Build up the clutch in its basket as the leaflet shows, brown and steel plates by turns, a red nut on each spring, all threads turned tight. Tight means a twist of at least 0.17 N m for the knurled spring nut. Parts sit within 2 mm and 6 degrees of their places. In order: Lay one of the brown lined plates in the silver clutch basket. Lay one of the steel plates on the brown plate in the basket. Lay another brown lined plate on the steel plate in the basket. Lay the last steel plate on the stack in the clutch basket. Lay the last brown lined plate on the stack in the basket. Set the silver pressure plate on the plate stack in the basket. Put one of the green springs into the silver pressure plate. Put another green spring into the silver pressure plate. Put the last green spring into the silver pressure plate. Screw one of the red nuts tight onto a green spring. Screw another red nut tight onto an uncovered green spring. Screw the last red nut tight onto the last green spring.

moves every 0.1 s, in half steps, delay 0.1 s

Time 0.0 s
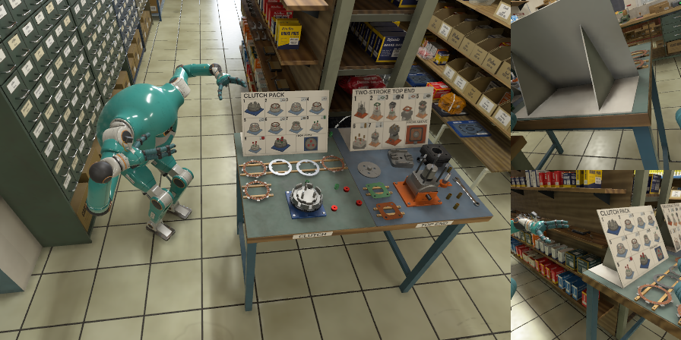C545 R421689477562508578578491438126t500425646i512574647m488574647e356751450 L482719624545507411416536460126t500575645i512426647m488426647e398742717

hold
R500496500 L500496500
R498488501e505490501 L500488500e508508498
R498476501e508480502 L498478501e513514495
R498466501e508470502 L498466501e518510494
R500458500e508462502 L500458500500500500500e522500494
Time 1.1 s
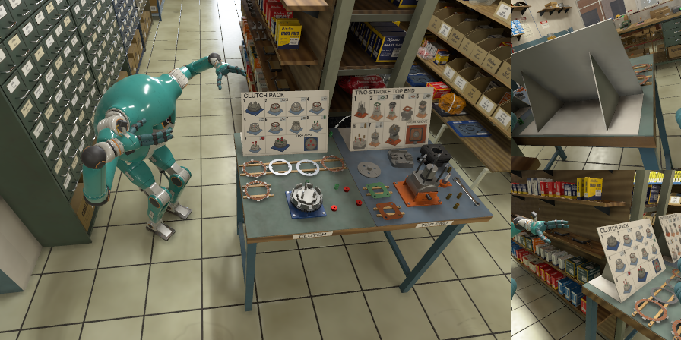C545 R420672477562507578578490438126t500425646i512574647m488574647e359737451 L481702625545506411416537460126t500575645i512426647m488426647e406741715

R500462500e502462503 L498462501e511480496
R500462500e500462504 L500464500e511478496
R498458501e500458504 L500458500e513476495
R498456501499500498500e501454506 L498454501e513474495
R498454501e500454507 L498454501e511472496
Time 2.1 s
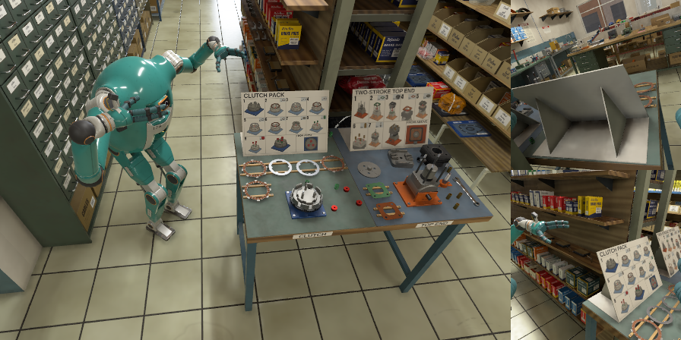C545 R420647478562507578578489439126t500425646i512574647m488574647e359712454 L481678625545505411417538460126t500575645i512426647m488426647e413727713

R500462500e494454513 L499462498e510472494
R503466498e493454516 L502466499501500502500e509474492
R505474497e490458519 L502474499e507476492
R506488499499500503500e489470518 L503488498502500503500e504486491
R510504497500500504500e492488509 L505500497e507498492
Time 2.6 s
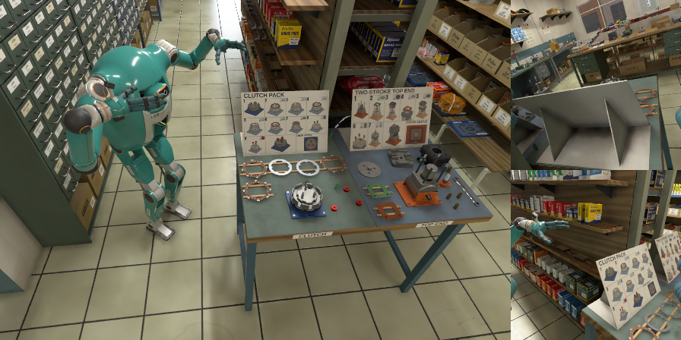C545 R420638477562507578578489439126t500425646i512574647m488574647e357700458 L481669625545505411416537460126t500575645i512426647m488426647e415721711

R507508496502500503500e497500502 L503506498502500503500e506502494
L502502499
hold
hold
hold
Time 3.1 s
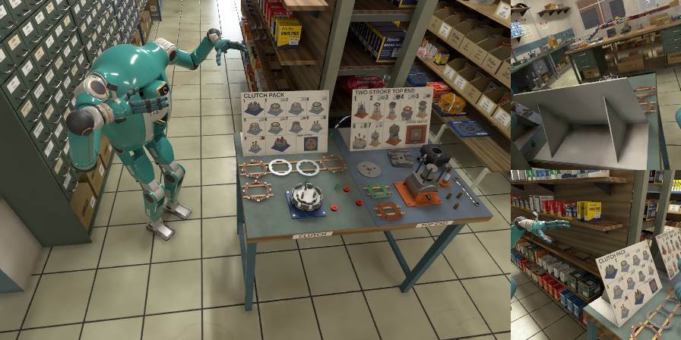C545 R421640476562508578578491439126t500425646i512574647m488574647e356699459 L482670624545507411415536460126t500575645i512426647m488426647e416720709

hold
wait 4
R500498500
B503498505
B511493516
B521488531
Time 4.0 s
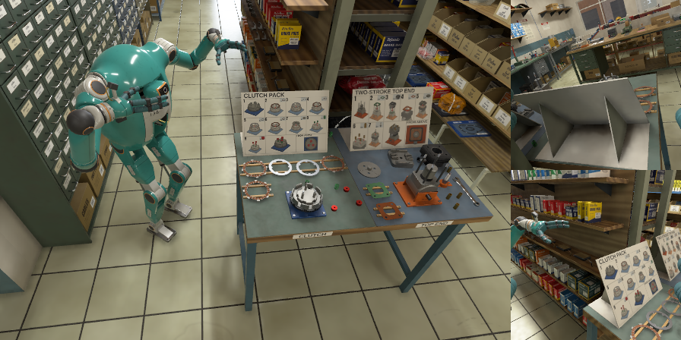C545 R423639477561508579579491439126t500425646i512574647m488574647e357698459 L482670625546507411416536459126t500575645i512426647m488426647e416720709

B530482545
B538478557
B543475566
B547474571
B549473573
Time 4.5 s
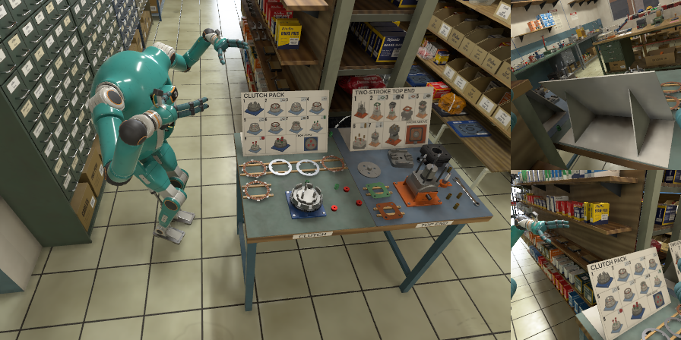C545 R457639472544508589589491456126t500425646i512574647m488574647e392698444 L485670630562507422426536444126t500575645i512426647m488426647e405720701

B548473572
B544475567
B539478559
B532482549
B523486536
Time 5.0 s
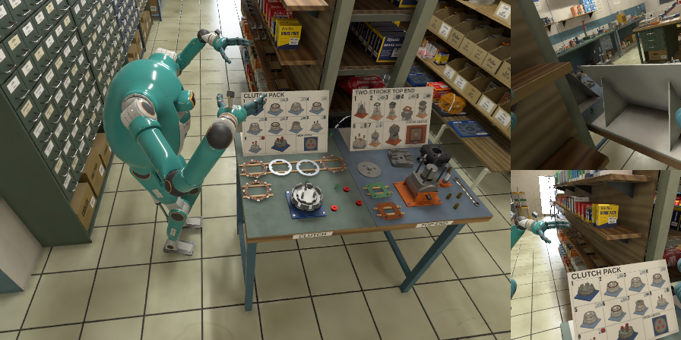C545 R501640477521507598598491480126t500425646i512574647m488574647e446698433 L490670636580507440442536427126t500575645i512426647m488426647e393720685

B514492522
B505497509
B498497508
B495493516
B493488528
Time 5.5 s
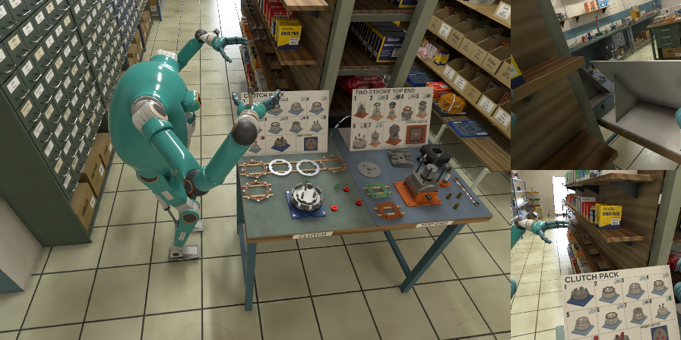C545 R510639481514508599599491487126t500425646i512574647m488574647e463698433 L488670640584507446447536423126t500575645i512426647m488426647e390720680

B492483539
B491479549
B489475558
B487472565
B486470571
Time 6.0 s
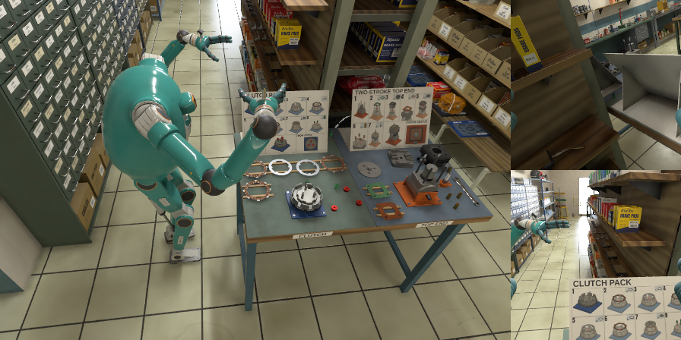C545 R517639490497508600600491504126t500425646i512574647m488574647e476698434 L467670642592507461461536415126t500575645i512426647m488426647e366720666

B486468575
B486467578
B485466579
B485467579
B485467577
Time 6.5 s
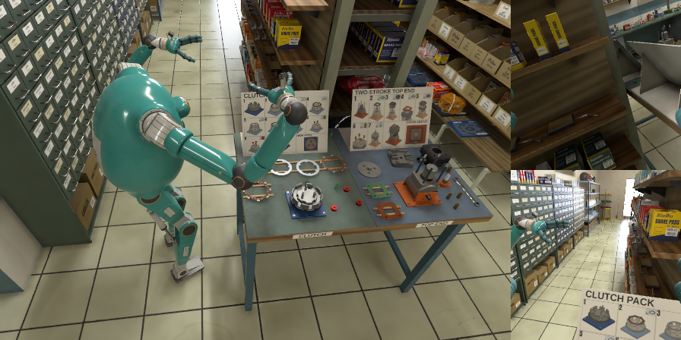C545 R524639506468508595594491532126t500425646i512574647m488574647e501698441 L433670638599507489487536408126t500575645i512426647m488426647e330720633

B486469574
B487471570
B488473563
B489476556
B490481547
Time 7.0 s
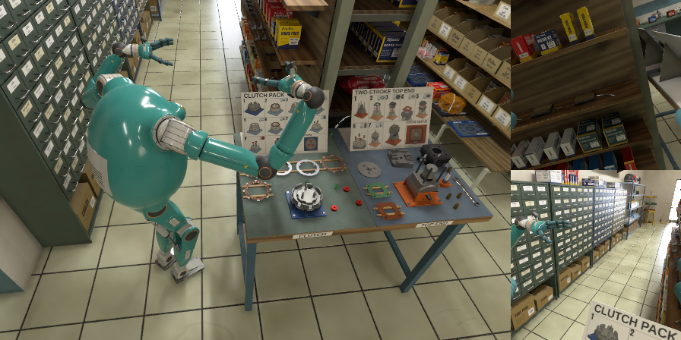C545 R526639523445508583583491556126t500425646i512574647m488574647e521698455 L404670626599507515512536407126t500575645i512426647m488426647e305720593

B492485537
B494489526
B497494516
B498497507
B496498504
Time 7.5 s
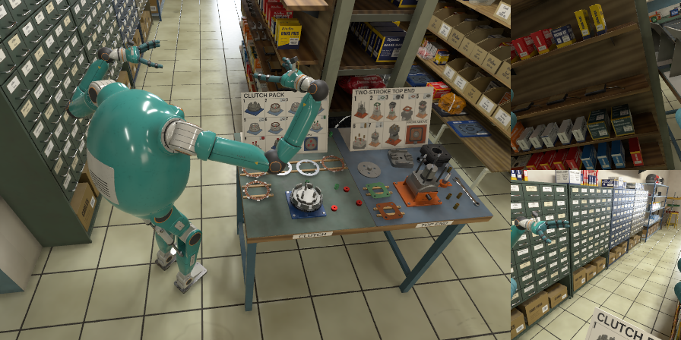C545 R526639529436507577576491564126t500425646i512574647m488574647e529698463 L394670619596507526522536409126t500575645i512426647m488426647e297720573

B491496508
B485492514
B479489520
B474486526
B469483532
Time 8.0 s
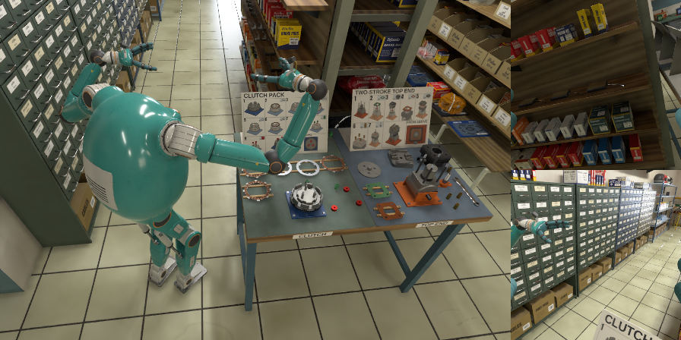C545 R523639528433507573573491568126t500425646i512574647m488574647e529698461 L386670611595507530526536410126t500575645i512426647m488426647e293720562

B464480536
B459477541
B455474545
B451472549
B448470552
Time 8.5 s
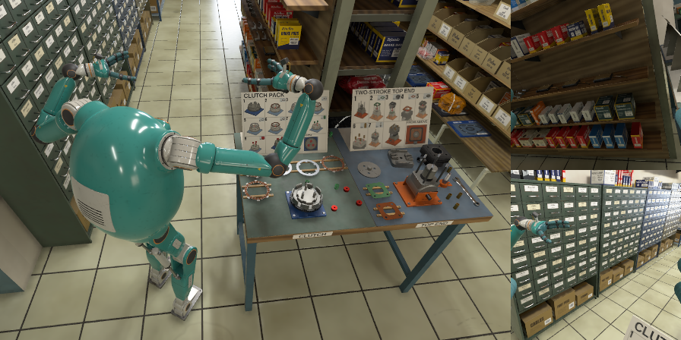C545 R513639521422508562562491578126t500425646i512574647m488574647e530698457 L366670583589507544539536415126t500575645i512426647m488426647e281720523

B445468556
B443467558
B441466560
B439465562
B438463564
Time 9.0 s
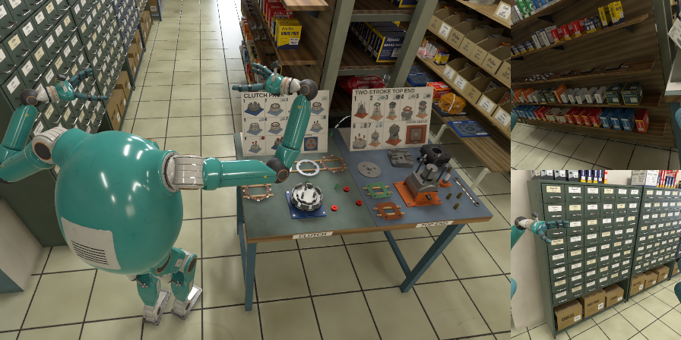C545 R501639510411508544544491590126t500425646i512574647m488574647e532698451 L344670538578507562556536426126t500575645i512426647m488426647e275720463

B437462565
B437463564
B437463564
B438464563
B439464562
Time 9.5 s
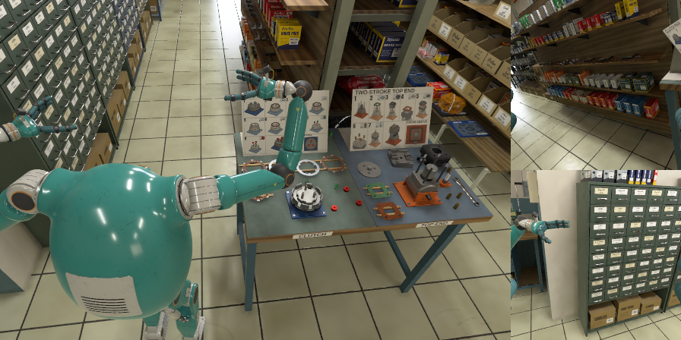C545 R492639494403508521521491597126t500425646i512574647m488574647e536698444 L332670484560507579573536442126t500575645i512426647m488426647e283720394

B440465560
B443467558
B446469556
B449471552
B452473548
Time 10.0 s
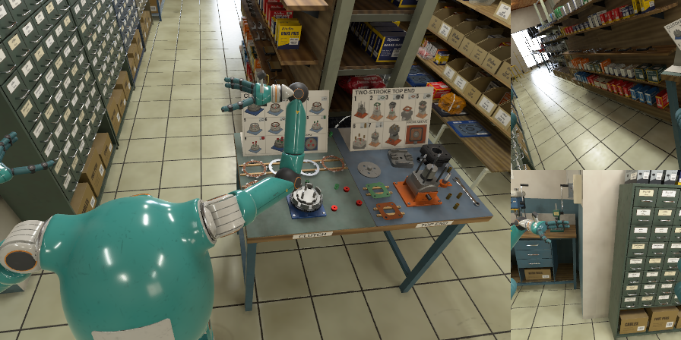C545 R487639478400508500499491600126t500425646i512574647m488574647e540698439 L333670433542507591584536459126t500575645i512426647m488426647e305720335

B456475544
B460478540
B465481536
B470484530
B475487524
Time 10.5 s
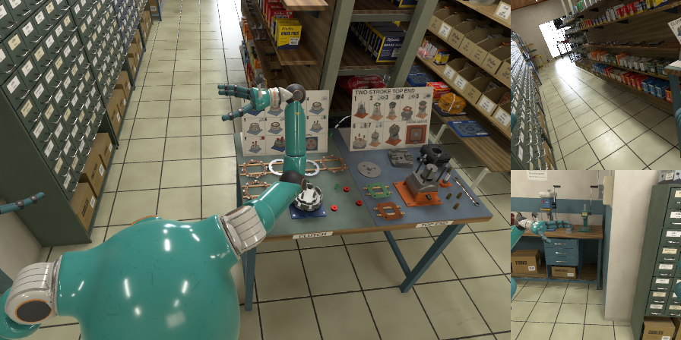C545 R485639467402507484484491598126t500425646i512574647m488574647e544698436 L341669399527507596589536472126t500575645i512426647m488426647e330720295

B481490519
B486492514
B492495508
B496498503
B497497501
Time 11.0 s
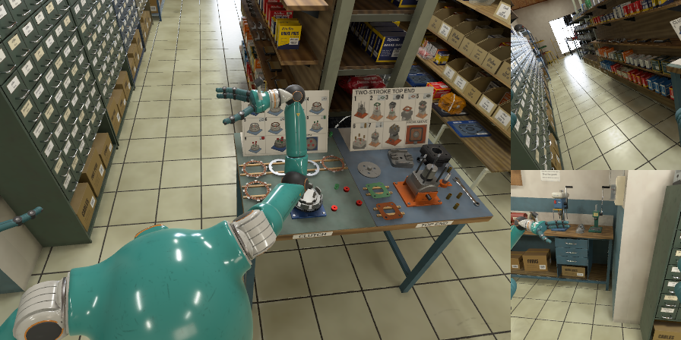C545 R486639463402507479478491597126t500425646i512574647m488574647e546698435 L345669387522507597590536477126t500575645i512426647m488426647e341720280

B493492501
B488485501
B484479501
B480475502
B477471502
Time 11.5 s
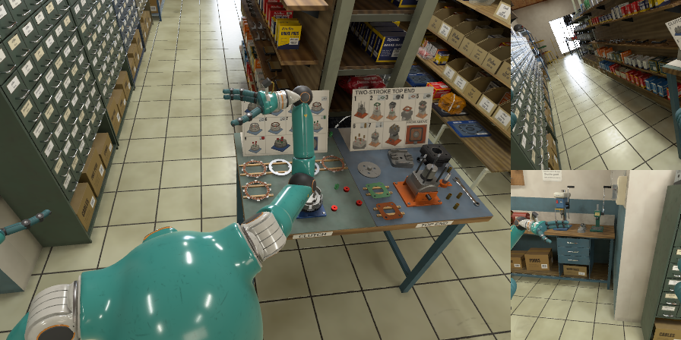C545 R494639461403507479478491597126t500425646i512574647m488574647e553698434 L353670385522507597590536477126t500575645i512426647m488426647e348720278

B474468502
B472466503
B471464503
B471464503
B472464503
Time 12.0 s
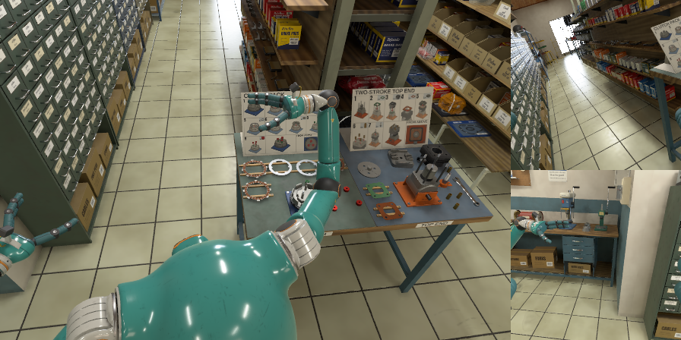C545 R515639455403507478477491597126t500425646i512574647m488574647e574698428 L375670377521507598591536478126t500575645i512426647m488426647e371720271

B472465503
B474467502
B476471502
B479474502
B483478502
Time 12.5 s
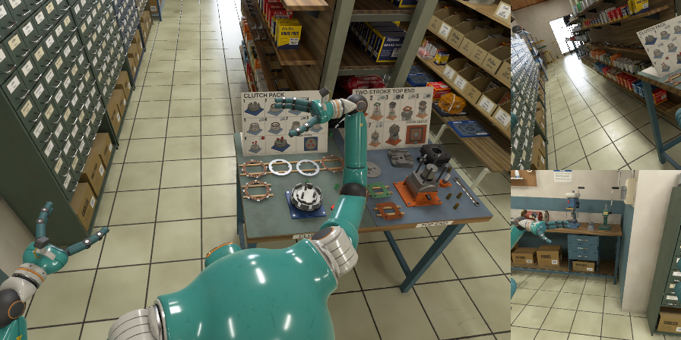C545 R536639449403507477476491597126t500425646i512574647m488574647e595698423 L397669370520507598591536479126t500575645i512426647m488426647e394720264

B487483501
B491489501
B495495500
hold
hold
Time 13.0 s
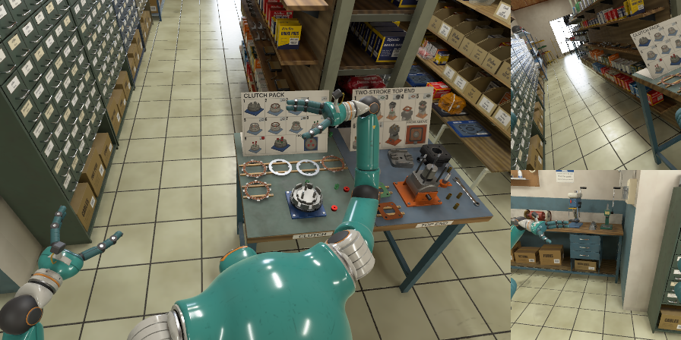C545 R544639447403507477476491597126t500425646i512574647m488574647e605698421 L405669368519507598591536480126t500575645i512426647m488426647e404720261

hold
hold
hold
hold
hold
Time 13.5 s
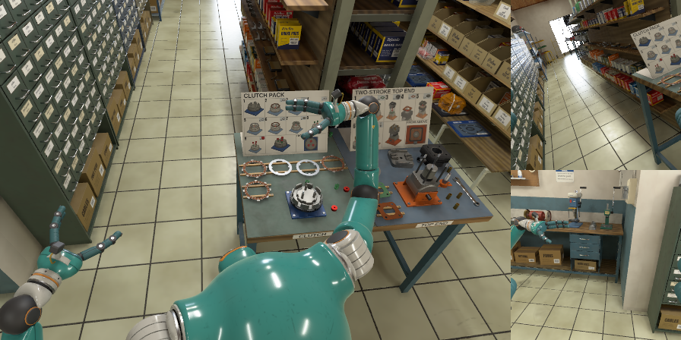C545 R543639447403507477476491597126t500425646i512574647m488574647e605698421 L405670368519507598591536479126t500575645i512426647m488426647e404720261

hold
B503496500
B508489500
B513481501
B518475501
B521470501
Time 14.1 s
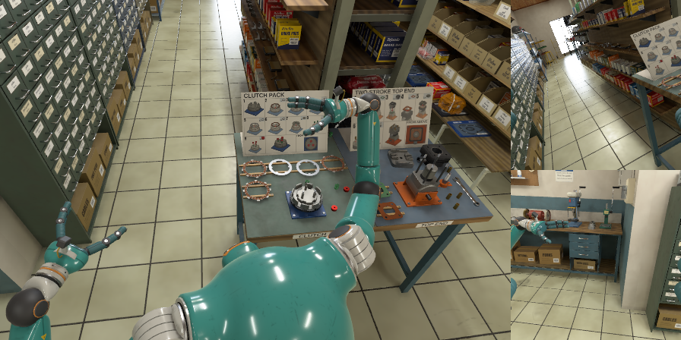C545 R546639453403508477476491597126t500425646i512574647m488574647e607698426 L408670373519507598591536480126t500575645i512426647m488426647e407720265

B523468501
B523467501
B522468501
B520471501
B517475501
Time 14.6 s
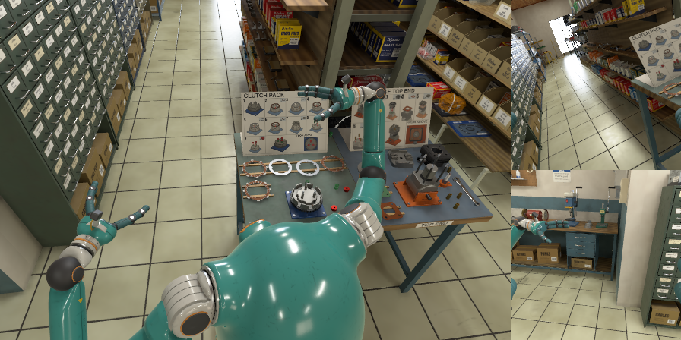C545 R557639472403507476476491597126t500425646i512574647m488574647e618698444 L419670392519507598591536480126t500575645i512426647m488426647e417720283

B513481500
B509488500
hold
hold
hold
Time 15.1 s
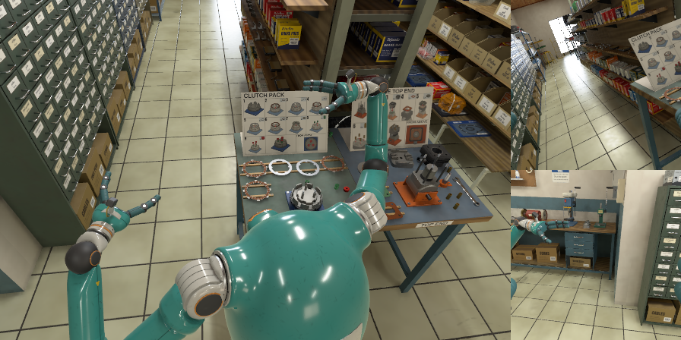C545 R561640480403507476475491597126t500425646i512574647m488574647e623698454 L423670400519507598591536480126t500575645i512426647m488426647e423720292

hold
hold
hold
hold
hold
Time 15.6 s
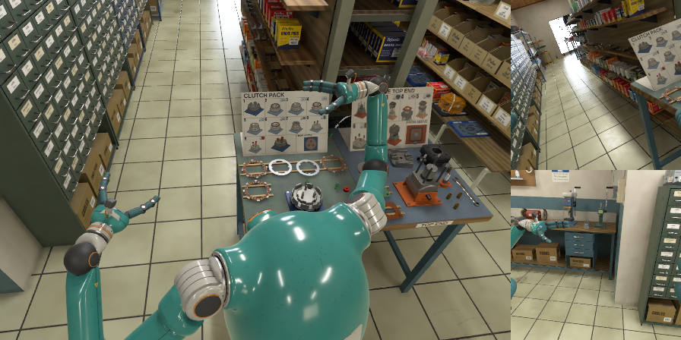C545 R561639479403507476475491597126t500425646i512574647m488574647e623698453 L423670399519507598591536480126t500575645i512426647m488426647e423720292

hold
R500500500
R496498498496498500500
R492496491491496501500
R488494486487494501500
R484492484482492501500e502498499
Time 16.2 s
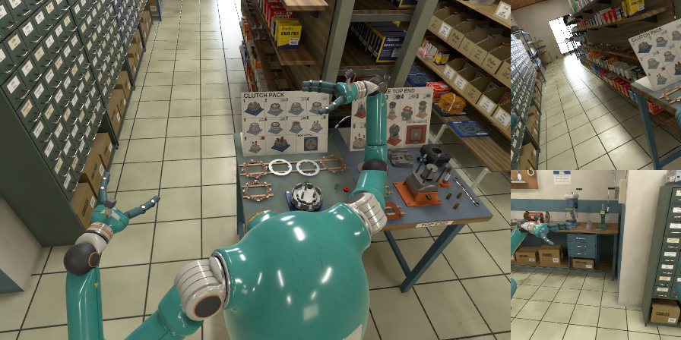C545 R560639478404507474474494596126t500425646i512574647m488574647e622698454 L423670399519507598591536480126t500575645i512426647m488426647e423720292

R482490481477488500500e504496500
R480488474472486500500e503496501
R477486472467484498500e498500501
R475482468461482497500e498498501
R473484465456478496500e498498501
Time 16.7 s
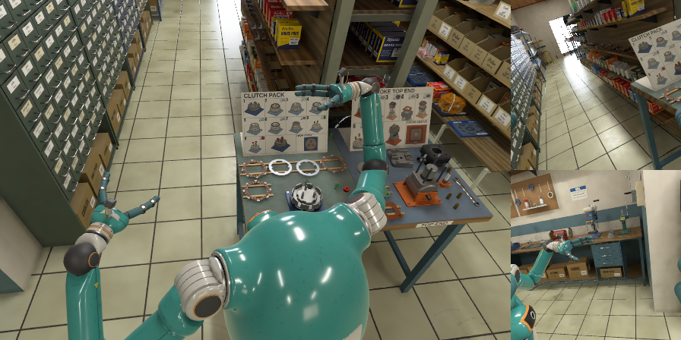C545 R555636472407500463463516592126t500425646i512574647m488574647e623698454 L423670399519507598591536480126t500575645i512426647m488426647e423720292

R473482465450476494500e498498501
R473480465446474490500e498498501
R471480466439470487500e499498503
R471478466433468484500
R471478470428464479500e500500500
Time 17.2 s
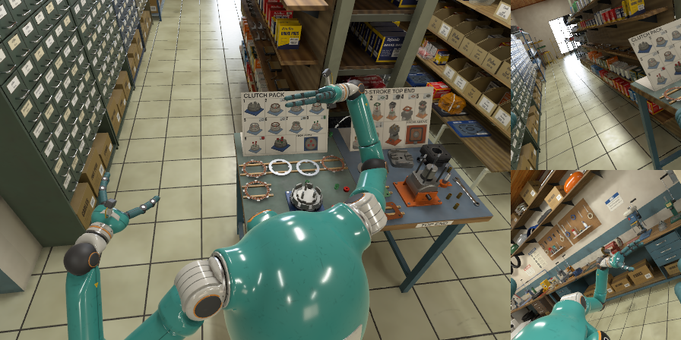C545 R548630462417485446448559562126t500425646i512574647m488574647e622697454 L423670399519507598591536480126t500575645i512426647m488426647e423720292

R472478475424462477500e502498499
R469480483418460474500e502500499
R467484491412456468500e500502500
R463486501407452464500e498500501
R458490511405450460500e498498501
